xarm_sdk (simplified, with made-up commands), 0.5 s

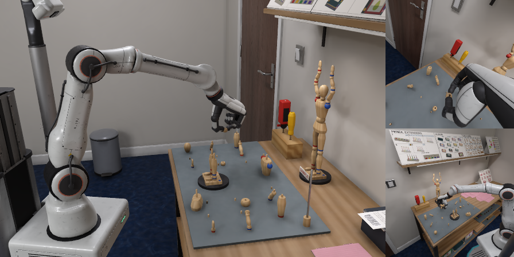R 522 450 162, -11 12 -99, 82 57 -2, 4, tips 25 48 154, 26 82 157, 9 64 89, -14 60 80, -31 59 72. Camera 626 -925 697, -16 92 -35, 99 16 -3
arm.set_servo_cartesian([521.7, 449.8, 162.2, -178.6, -9.3, 124.2])
arm.set_gripper_position(22)
arm.move_thumb(24.5, 48.1, 154.2)
arm.move_index(25.9, 81.8, 156.8)
arm.move_middle(9.1, 64.0, 89.4)
arm.move_ring(-14.1, 60.1, 79.6)
arm.move_little(-31.2, 59.4, 71.9)

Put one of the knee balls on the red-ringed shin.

arm.set_servo_cartesian([491.2, 348.9, 164.4, -176.5, -9.1, 134.1])
arm.set_gripper_position(0)
arm.move_thumb(24.7, 53.5, 151.9)
arm.move_index(26.8, 76.1, 154.2)
arm.move_middle(9.1, 64.1, 89.4)
arm.move_ring(-14.3, 60.4, 79.4)
arm.move_little(-30.6, 59.4, 71.8)
